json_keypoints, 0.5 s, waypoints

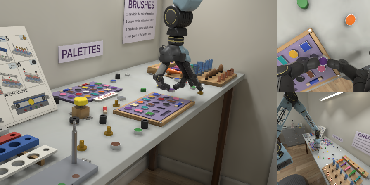R 588 -28 40, -1 0 -100, -79 -61 1, 16, tips 0 -22 158, 30 116 164, 0 17 160, -30 115 165. Camera 489 1177 375, 18 -94 -29, -98 -21 6
{"arm": {"points": [588.6, -27.1, 160.4, 601.9, -16.5, 40.2, 573.2, -38.8, 40.6], "thumb": [0.0, -22.2, 158.3], "index": [30.3, 115.6, 164.0], "middle": [0.0, 17.4, 160.2], "ring": [-30.3, 114.8, 165.3]}}

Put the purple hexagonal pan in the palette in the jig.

{"arm": {"points": [603.4, -4.5, 152.5, 615.3, 6.6, 32.5, 590.4, -15.0, 32.5], "thumb": [0.0, -20.7, 157.7], "index": [30.3, 115.7, 163.9], "middle": [0.0, 15.4, 159.1], "ring": [-30.3, 119.4, 161.4]}}
